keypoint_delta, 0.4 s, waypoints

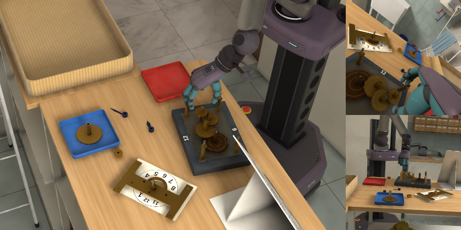R 145 1252 1199, 0 100 0, -96 0 -26, 58, tips 15 10 125, 24 83 126, 6 83 125, -10 40 66, -22 39 59. Camera 1363, 3 74 67, 100 -4 0

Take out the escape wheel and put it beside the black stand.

R500505499486501497513501504t500509500i500491500m500491500r500500500l500500500
